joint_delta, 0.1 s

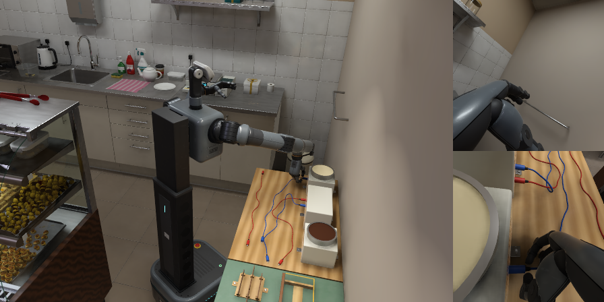R joints 62 49 -83 53 -96 73 21, 616 -324 34, 52 -17 -84, -86 -8 -51, 6, tips 17 31 108, 25 61 109, 6 44 70, -13 40 63. L joints 7 23 28 126 84 -61 29, 548 271 443, 30 -93 -22, -89 -19 -42, 96, tips 17 13 122, 29 -106 123, 6 -107 125, -18 -107 121. Torso joints 726. Base. Camera -1001 -1312 1254, 61 62 -49, 73 -68 3

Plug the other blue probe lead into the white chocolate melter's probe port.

R502505500508500502503508t500495500i501506500m500500505r500500504 B500500500
